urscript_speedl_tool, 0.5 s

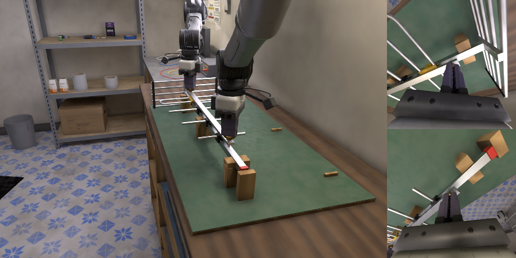R 93 324 700, 0 100 -1, -37 -1 -93, 2. L -14 324 1127, 0 100 1, 41 0 91, 2. Base. Camera 463, 0 41 91, 100 0 0

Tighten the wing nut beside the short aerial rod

speedl(in_tool([-0.002, 0.001, 0.000, 0.01, 0.00, 1.25]), a=5) # right
rq_move(255) # right
speedl(in_tool([0.000, 0.001, 0.000, 0.01, 0.00, 1.23]), a=5) # left
rq_move(255) # left
set_base([0.000, 0.000, 0.000])
